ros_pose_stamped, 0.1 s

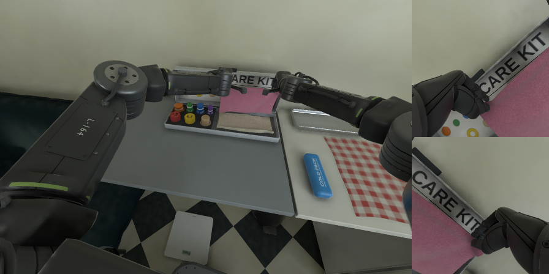R 801 -87 175, 56 5 -83, 82 9 56, 0, tips 13 26 105, 21 37 104, 6 38 106, -8 36 47, -18 35 43. L 781 113 172, 55 6 -83, -83 -8 -56, 0, tips 12 -24 104, 20 -37 104, 5 -35 104, -9 -36 47, -18 -35 43. Base. Head 16 46. Camera 133 22 512, 67 19 -72, 28 -96 0
right_pose: {position: {x: 0.8012, y: -0.0873, z: 0.1748}, orientation: {x: 0.641, y: 0.710, z: 0.214, w: 0.200}}
right_gripper: {position: 0.0000}
right_thumb: {thumb_x: 0.0133, thumb_y: 0.0257, thumb_z: 0.1046}
right_index: {index_x: 0.0207, index_y: 0.0372, index_z: 0.1039}
right_middle: {middle_x: 0.0056, middle_y: 0.0380, middle_z: 0.1055}
right_ring: {ring_x: -0.0082, ring_y: 0.0356, ring_z: 0.0470}
right_little: {little_x: -0.0183, little_y: 0.0350, little_z: 0.0428}
left_pose: {position: {x: 0.7811, y: 0.1134, z: 0.1717}, orientation: {x: -0.710, y: 0.641, z: -0.193, w: 0.217}}
left_gripper: {position: 0.0000}
left_thumb: {thumb_x: 0.0125, thumb_y: -0.0236, thumb_z: 0.1042}
left_index: {index_x: 0.0199, index_y: -0.0365, index_z: 0.1036}
left_middle: {middle_x: 0.0047, middle_y: -0.0354, middle_z: 0.1038}
left_ring: {ring_x: -0.0088, ring_y: -0.0359, ring_z: 0.0467}
left_little: {little_x: -0.0184, little_y: -0.0353, little_z: 0.0429}
base: {forward: 0.0000, left: 0.0000, turn_left: 0.000}
head: {pan: 0.280, tilt: 0.802}

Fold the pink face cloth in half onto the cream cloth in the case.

right_pose: {position: {x: 0.8011, y: -0.0874, z: 0.1747}, orientation: {x: 0.641, y: 0.710, z: 0.214, w: 0.200}}
right_thumb: {thumb_x: 0.0147, thumb_y: 0.0494, thumb_z: 0.0952}
right_index: {index_x: 0.0165, index_y: 0.0299, index_z: 0.1007}
right_middle: {middle_x: 0.0030, middle_y: 0.0281, middle_z: 0.0994}
right_ring: {ring_x: -0.0082, ring_y: 0.0357, ring_z: 0.0468}
right_little: {little_x: -0.0178, little_y: 0.0342, little_z: 0.0434}
left_pose: {position: {x: 0.7810, y: 0.1133, z: 0.1713}, orientation: {x: -0.710, y: 0.641, z: -0.193, w: 0.217}}
left_thumb: {thumb_x: 0.0147, thumb_y: -0.0469, thumb_z: 0.0960}
left_index: {index_x: 0.0154, index_y: -0.0282, index_z: 0.0994}
left_middle: {middle_x: 0.0037, middle_y: -0.0277, middle_z: 0.0986}
left_ring: {ring_x: -0.0090, ring_y: -0.0361, ring_z: 0.0463}
left_little: {little_x: -0.0179, little_y: -0.0345, little_z: 0.0428}
base: {forward: 0.0002, left: 0.0000, turn_left: 0.000}
head: {pan: 0.277, tilt: 0.801}
